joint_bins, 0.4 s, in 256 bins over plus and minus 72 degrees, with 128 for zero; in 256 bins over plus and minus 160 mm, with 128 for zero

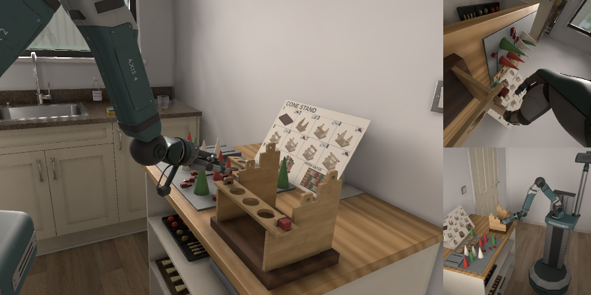R joints 55 32 130 -53 -81, 357 -487 173, -8 -94 -34, 100 -5 -8, 30, tips 15 16 124, 15 78 125, 7 44 74. Torso joints 722. Base. Camera -375 -258 473, 91 -28 -31, -28 -96 4

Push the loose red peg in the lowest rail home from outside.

128 130 128 126 129 78 128 128 128 128 128 128 128 128 128 128 128 128 128
